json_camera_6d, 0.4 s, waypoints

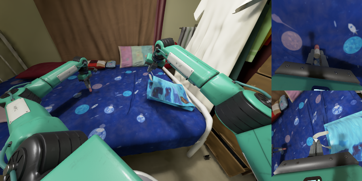R 96 -143 632, -21 34 92, 95 30 11, 2. L -403 -38 774, -2 81 58, -12 58 -81, 19. Camera 508, 0 -81 -59
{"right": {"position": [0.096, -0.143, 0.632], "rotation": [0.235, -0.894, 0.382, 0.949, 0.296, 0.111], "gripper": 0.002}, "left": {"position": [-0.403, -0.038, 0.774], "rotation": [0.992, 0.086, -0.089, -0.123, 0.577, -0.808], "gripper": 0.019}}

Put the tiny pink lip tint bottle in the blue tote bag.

{"right": {"position": [0.096, -0.143, 0.632], "rotation": [0.236, -0.894, 0.382, 0.948, 0.298, 0.111], "gripper": 0.000}, "left": {"position": [-0.338, -0.080, 0.739], "rotation": [0.993, 0.047, -0.107, -0.115, 0.582, -0.805], "gripper": 0.000}}
